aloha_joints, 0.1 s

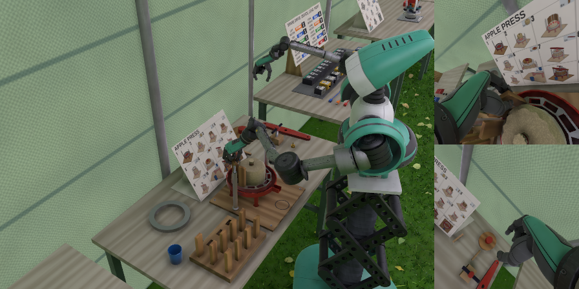R joints 39 86 -22 89 80 -68 10, 491 -535 393, 0 0 -100, 99 -14 0, 27, tips 16 18 124, 15 77 125, 6 43 74, -10 40 66, -21 39 59. L joints 67 2 -79 70 27 -80 77, 558 -80 187, 0 0 -100, -99 -16 0, 9, tips 15 -35 124, 24 -58 126, 6 -59 125, -10 -42 56, -22 -41 51. Torso joints 329. Base. Camera 257 1374 1309, 21 -80 -57, -97 -22 -4
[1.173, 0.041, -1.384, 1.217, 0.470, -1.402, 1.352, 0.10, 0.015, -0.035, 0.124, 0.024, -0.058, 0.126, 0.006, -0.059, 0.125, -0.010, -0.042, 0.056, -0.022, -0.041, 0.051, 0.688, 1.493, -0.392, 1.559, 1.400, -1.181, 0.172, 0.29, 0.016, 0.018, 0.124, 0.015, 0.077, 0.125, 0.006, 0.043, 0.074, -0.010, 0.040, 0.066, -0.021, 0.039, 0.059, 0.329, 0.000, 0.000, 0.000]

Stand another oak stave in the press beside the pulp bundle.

[1.171, 0.043, -1.384, 1.217, 0.469, -1.400, 1.352, 0.08, 0.015, -0.034, 0.124, 0.024, -0.058, 0.126, 0.006, -0.059, 0.125, -0.011, -0.042, 0.056, -0.021, -0.041, 0.051, 0.688, 1.492, -0.391, 1.558, 1.399, -1.182, 0.171, 0.28, 0.016, 0.018, 0.124, 0.015, 0.077, 0.125, 0.006, 0.043, 0.074, -0.010, 0.040, 0.066, -0.021, 0.039, 0.059, 0.329, 0.000, 0.000, 0.000]
